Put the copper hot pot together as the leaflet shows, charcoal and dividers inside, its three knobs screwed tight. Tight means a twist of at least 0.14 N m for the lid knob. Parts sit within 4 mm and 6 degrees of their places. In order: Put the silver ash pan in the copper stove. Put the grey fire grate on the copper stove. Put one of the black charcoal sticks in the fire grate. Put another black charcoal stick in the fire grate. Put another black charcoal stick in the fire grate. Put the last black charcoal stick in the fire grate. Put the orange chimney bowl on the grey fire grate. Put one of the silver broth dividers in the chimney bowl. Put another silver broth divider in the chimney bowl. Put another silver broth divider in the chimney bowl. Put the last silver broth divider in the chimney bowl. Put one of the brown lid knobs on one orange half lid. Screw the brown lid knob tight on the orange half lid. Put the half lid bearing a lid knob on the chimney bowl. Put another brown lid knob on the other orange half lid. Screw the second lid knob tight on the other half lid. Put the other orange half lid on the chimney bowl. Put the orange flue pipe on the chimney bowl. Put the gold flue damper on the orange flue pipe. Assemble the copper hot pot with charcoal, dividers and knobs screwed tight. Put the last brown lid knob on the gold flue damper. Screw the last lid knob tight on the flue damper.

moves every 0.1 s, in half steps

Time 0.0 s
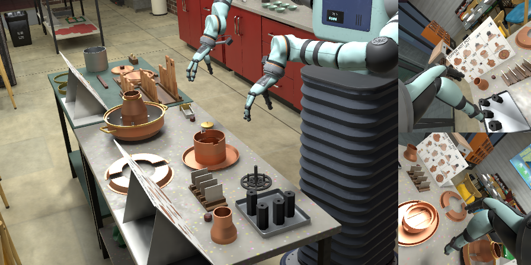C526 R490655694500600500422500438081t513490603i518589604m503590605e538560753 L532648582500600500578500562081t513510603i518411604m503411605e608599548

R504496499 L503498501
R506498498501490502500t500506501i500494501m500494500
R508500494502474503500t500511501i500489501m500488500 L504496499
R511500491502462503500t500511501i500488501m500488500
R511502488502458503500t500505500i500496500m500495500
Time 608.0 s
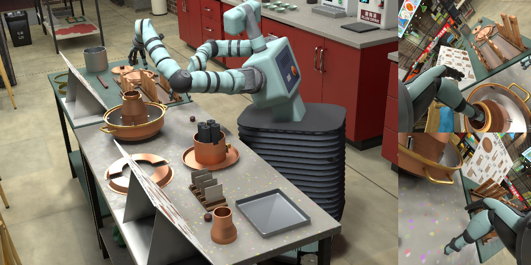C526 R463715786501600499405501533081t513489603i518589604m504590605e506672848 L424658751501600500564499423081t513511603i518411604m503410606e473655681

hold
hold
hold
hold
hold
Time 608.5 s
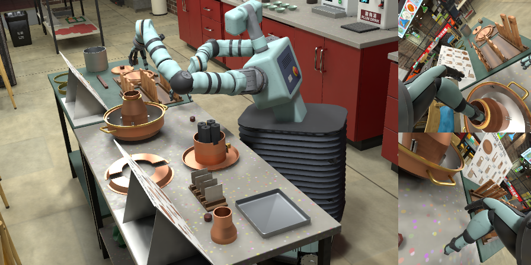C526 R463714784500600500405500533081t513489603i518589604m504590605e506672848 L424658749501600500564500423081t513511603i518411604m503410606e473655681

hold
hold
hold
hold
hold
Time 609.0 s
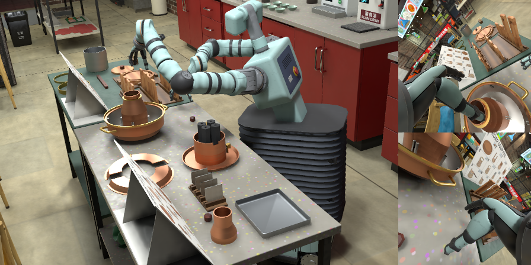C526 R463714784500600500405500533081t513489603i518589604m504590605e506672848 L424658749501600500564500423081t513511603i518411604m503410606e473655681

hold
hold
hold
hold
hold
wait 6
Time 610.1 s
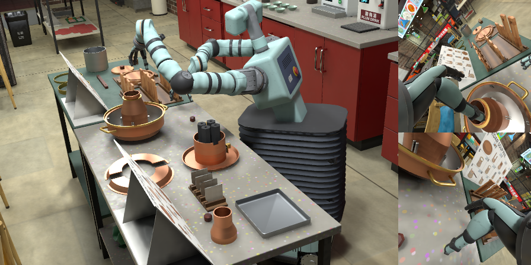C526 R463714784500600500405500533081t513489603i518589604m504590605e506672848 L425658749501600501564500423081t513511603i518411604m503410606e473655681

B499501500
B493508500
B483518500
B476524500
B477524500
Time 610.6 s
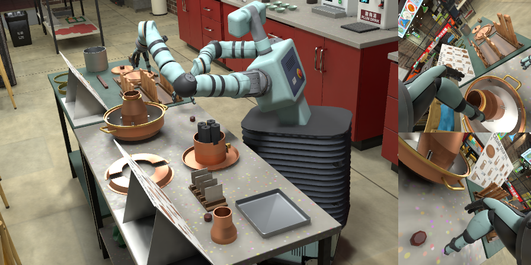C526 R468714773500600500405500533081t513489603i518589604m504590605e509672839 L429657738500600501564500423081t513511603i518411604m503410606e477655671

B484516500
hold
hold
hold
hold
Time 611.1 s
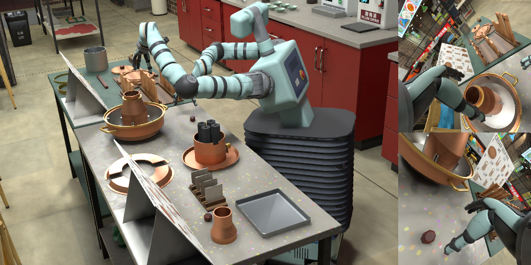C526 R468714771500600499406501533081t513489603i518589604m504590605e512673835 L429658736501600500564499423081t513511603i518411604m503410606e478655667

hold
hold
hold
hold
hold
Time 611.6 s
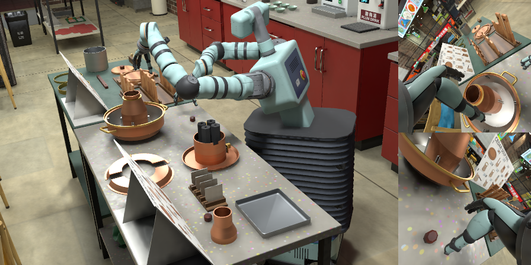C526 R469714770500600500405500533081t513489603i518589604m504590605e512672834 L430658735501600500564500423081t513511603i518411604m503410606e479655667

hold
hold
hold
B501499500
B507493501
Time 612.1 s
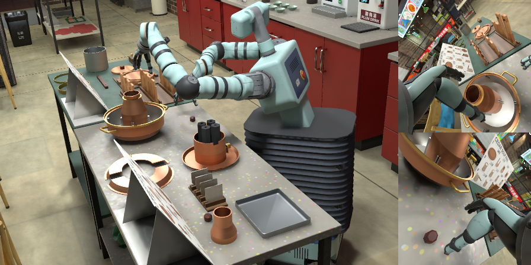C526 R469714770500600500405500533081t513489603i518589604m504590605e512672835 L430658735501600501564500423081t513511603i518411604m503410606e479655667

B517484501
B524478502
B524478502
B516484501
hold
